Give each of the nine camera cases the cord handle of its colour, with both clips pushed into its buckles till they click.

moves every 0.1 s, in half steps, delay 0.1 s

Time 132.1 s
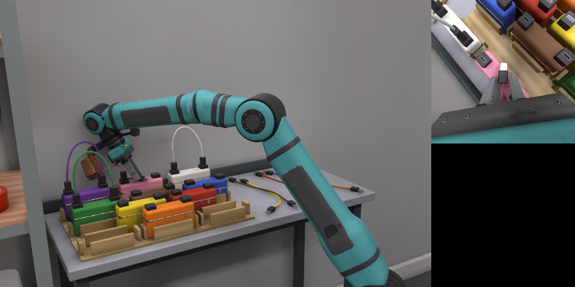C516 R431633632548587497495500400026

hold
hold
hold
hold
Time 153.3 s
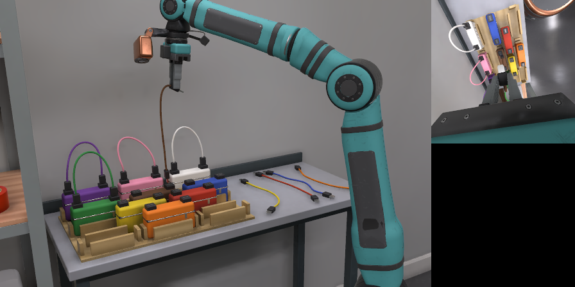C516 R467555612491600496543501410019

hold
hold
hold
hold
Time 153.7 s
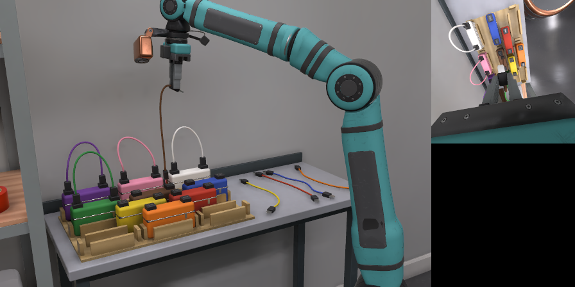C516 R467555612491600496543501410019

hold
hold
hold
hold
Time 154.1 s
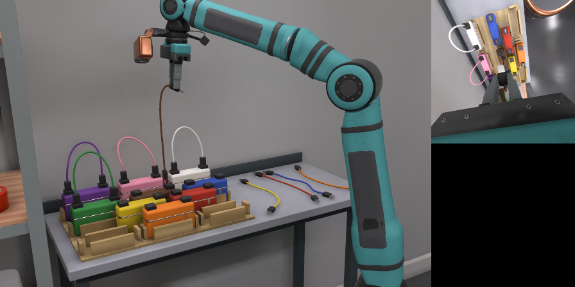C516 R467555612491600496543501410019

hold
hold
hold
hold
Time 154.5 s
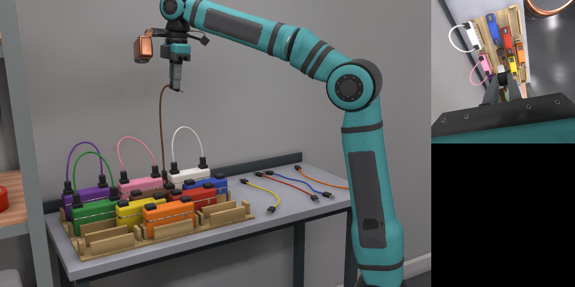C516 R467555612491600496543501410019

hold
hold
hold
R504498500
R502506500500498500500
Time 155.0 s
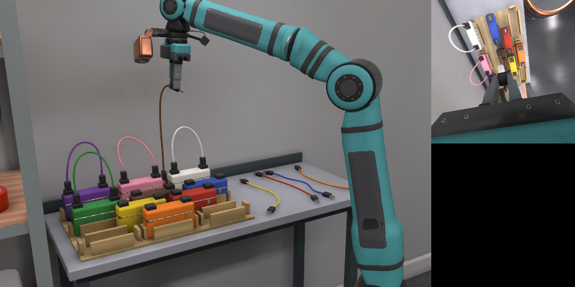C516 R467555612491600496543501410019

R498516500500496500500
R488534497498494504500
R473550493495496509500
R453570489491500515500
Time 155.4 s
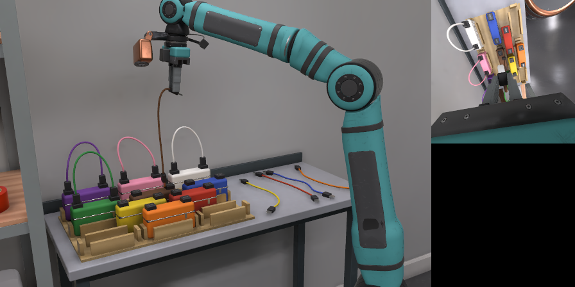C516 R465560611490599495545500411019

R436588488490508521500
R422598488489522529500
R416600488489538533500
R417594492492556537500
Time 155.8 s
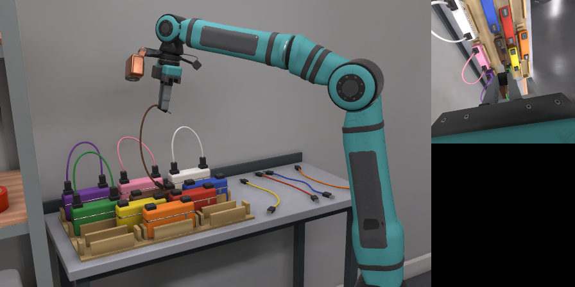C516 R454574610477597491537500407019

R423586498494572535500
R436576501499588532500
R448568499501600528500
R457562496504604524500
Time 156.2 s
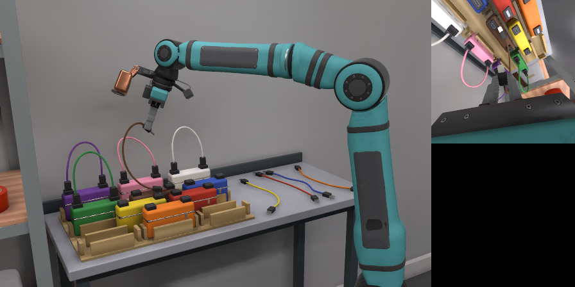C516 R442588610460592503495501400019

R463556494506602523500
R469558489510596523500
R474560485517590526500
R478568482523582528500
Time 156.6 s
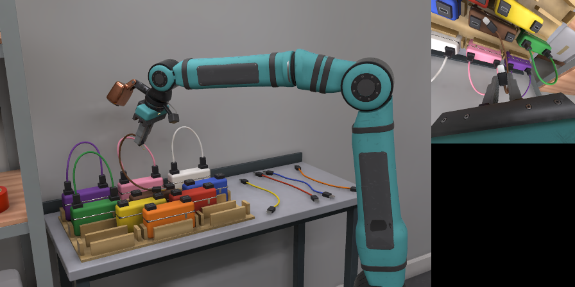C516 R437598608458586529445502417019

R482574478531574531500
R485582475535564533500
R489586471542550536500
R495584470546538536500
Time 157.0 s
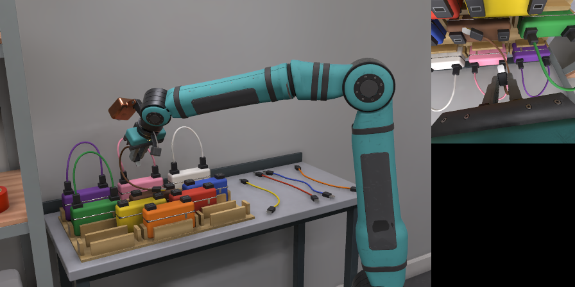C516 R434611605462572559418503443019

R499572472543524532500
R504556476535514525500
R504538481526508517500
R505524487517504512500
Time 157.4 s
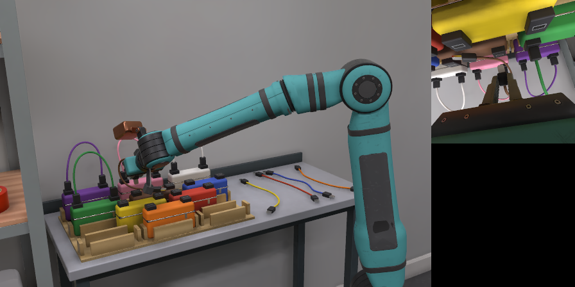C516 R434621601460552576412501453019

R505514491
hold
hold
hold
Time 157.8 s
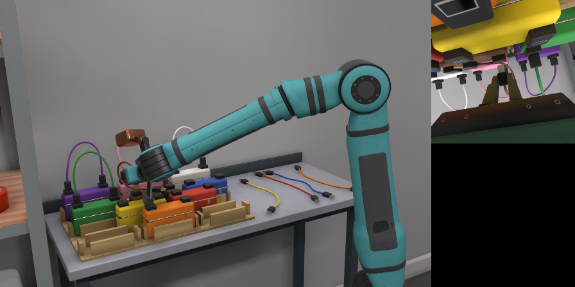C516 R434623600459547578411500454019

R502496500
hold
R502498502
R500504502
R500510502
R500514502
R502518502
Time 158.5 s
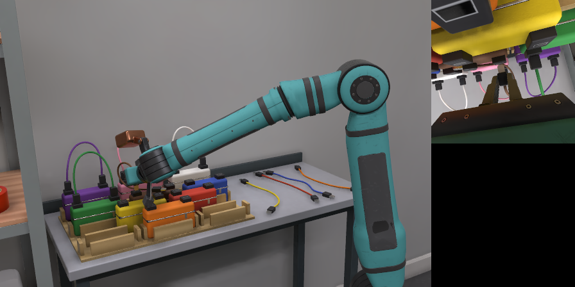C516 R434625600459547578411500454019

R502520502
R502522500
R502526500
R502528500
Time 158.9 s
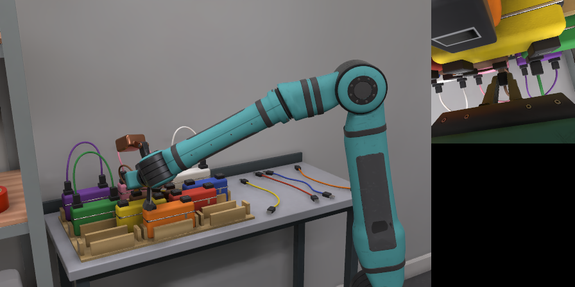C516 R434627600459546579411500454019

R502528500
hold
R500512502
R500502502
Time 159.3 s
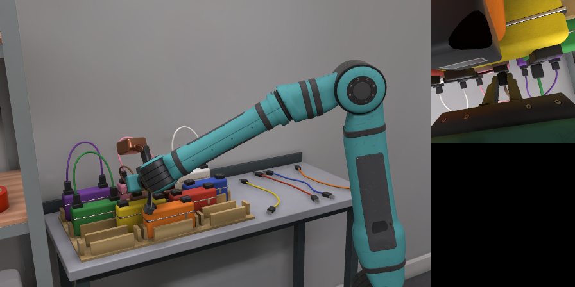C516 R434629600459544580411500454019

hold
hold
hold
hold
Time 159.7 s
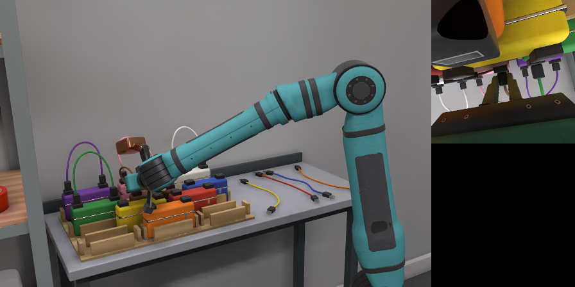C516 R434629601459546579411500454019

R504496500500500500500
hold
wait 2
R502496500500500500511
hold
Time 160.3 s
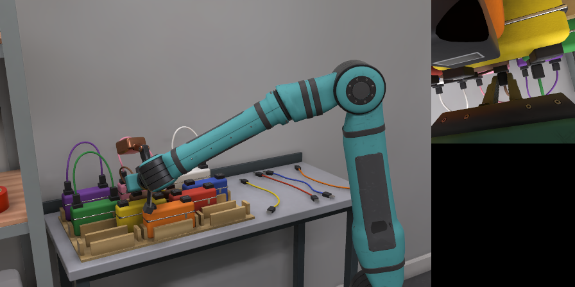C516 R434629601459545579411500454021

hold
hold
R504496498
R505494493498500500500
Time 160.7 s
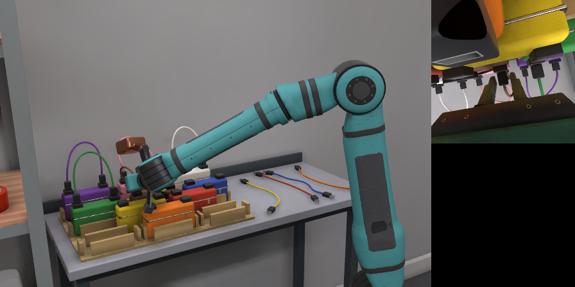C516 R434628601459545579411500454030

R511490485496500498500
R514476478493498495500
R519462472493494489500
R525450471488490479500
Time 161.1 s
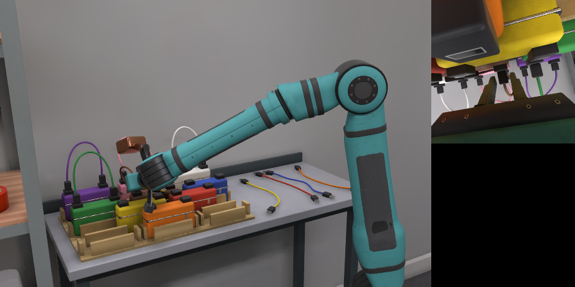C516 R435627598460548578411501454030

R528448475481484468500
R529452489471476455500
R528458499464470445500
R525472511460462440500
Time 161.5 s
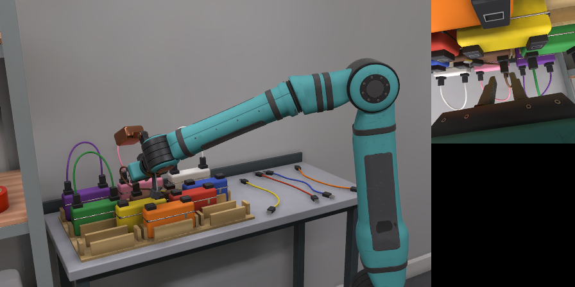C516 R439620595463562569417511446030

R522486520455456438500
R521498526451450437500
R521508532445442435500
R524516536441436436500
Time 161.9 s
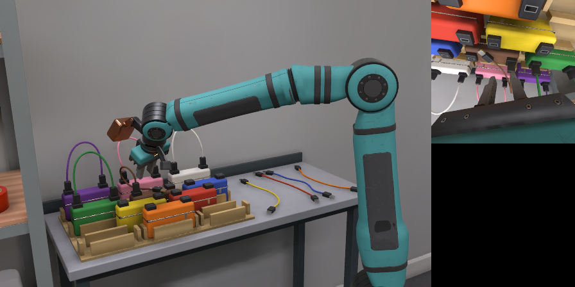C516 R442618599476586544437521425030

R524520536440436442500
R523522532445442451500
R519520526454452462500
R516518520463464472500
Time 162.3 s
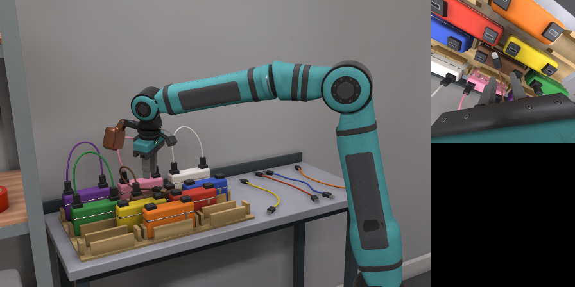C516 R446621604497599511471510405030

R511510513476476482500
R509506507
hold
hold
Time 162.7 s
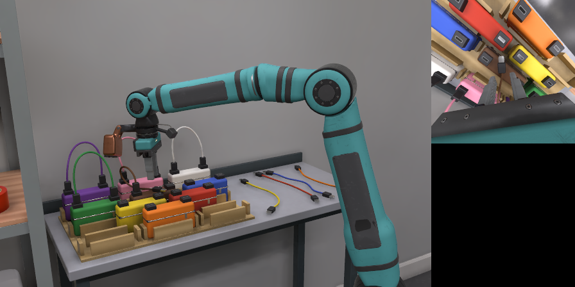C516 R447623606506600498484499401030

hold
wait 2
R502496500502502502500
hold
hold
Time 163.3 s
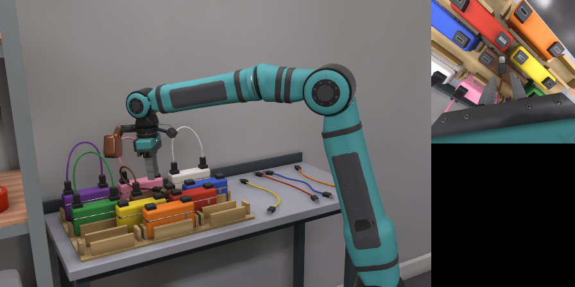C516 R447624606506600498484499401030

hold
hold
hold
R504504502499508490497
R508510501496514480500
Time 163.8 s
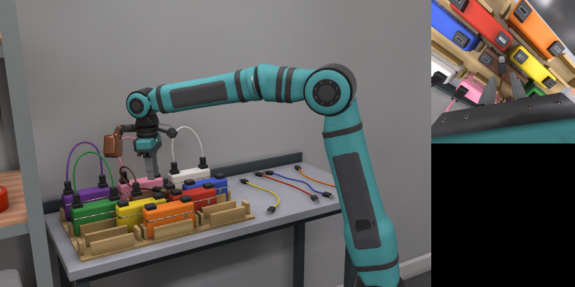C516 R447623606506600499484500401029

R512524499492524463500
R514532499489528453500
R514538499487528449500
R510538499487522453500
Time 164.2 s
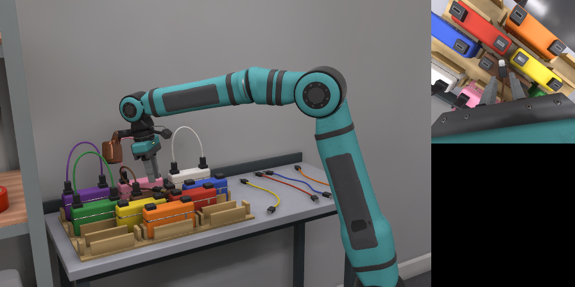C516 R448627606524597493472500404027

R508532499488514465500
R506524499492506477500
R506514499495502486500
hold
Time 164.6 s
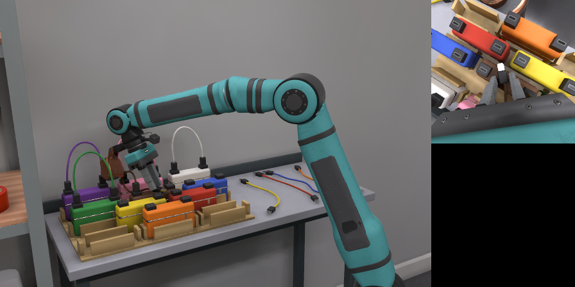C516 R449633606540590485465500407027

hold
hold
hold
R502498500500500500473
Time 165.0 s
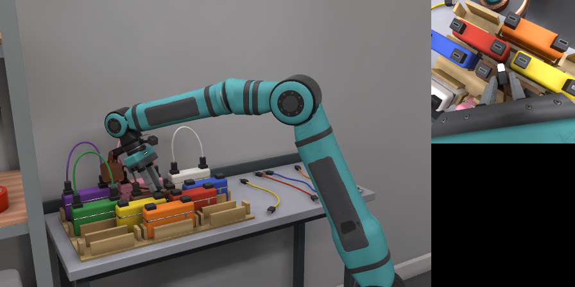C516 R449633606542589484464500407027

hold
hold
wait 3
R502494500502500502500
R502486500504502504500
